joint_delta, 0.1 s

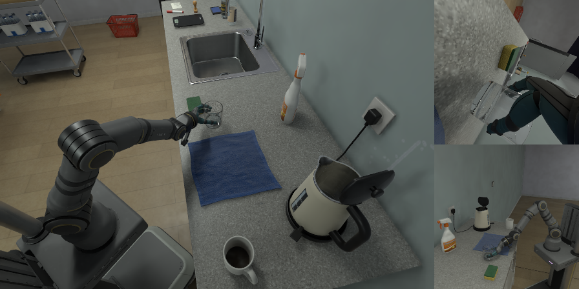R joints 39 29 37 112 -12 -24 -81, 630 -48 60, 74 -50 -45, 57 82 2, 68, tips 13 1 105, 18 81 106, 4 83 106. Torso joints 520. Camera 131 -477 700, 48 39 -78, 60 -80 -4

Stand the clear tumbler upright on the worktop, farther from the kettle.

R490512491500504488492485t500533496i499479501m500490500
